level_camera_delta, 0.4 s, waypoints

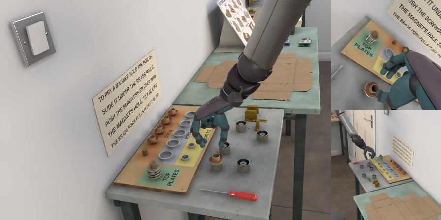R 52 477 735, 0 100 0, -93 0 36, 32, tips 15 24 124, 24 71 125, 6 71 125, -10 40 66, -21 39 60. Base. Camera 554, -7 44 89, 99 15 0

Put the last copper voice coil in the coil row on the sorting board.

R505543501500500499499t500500500i500499499m500499499r500500500l500500500 B500500500
